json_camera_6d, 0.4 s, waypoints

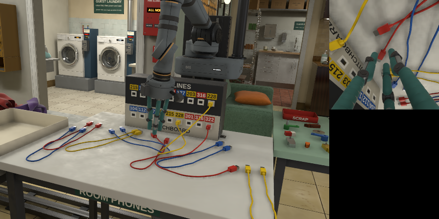R -37 70 1090, -13 90 42, 3 42 -91, 30. Base. Camera 396, 5 -96 -26
{"arm": {"position": [-0.037, 0.070, 1.090], "rotation": [0.992, 0.104, 0.076, 0.025, 0.423, -0.906], "gripper": 0.030}, "base": [0.000, 0.000, 0.000]}

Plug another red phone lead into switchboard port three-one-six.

{"arm": {"position": [-0.039, 0.094, 1.095], "rotation": [0.992, 0.110, 0.066, 0.013, 0.422, -0.907], "gripper": 0.030}, "base": [0.000, 0.000, 0.000]}
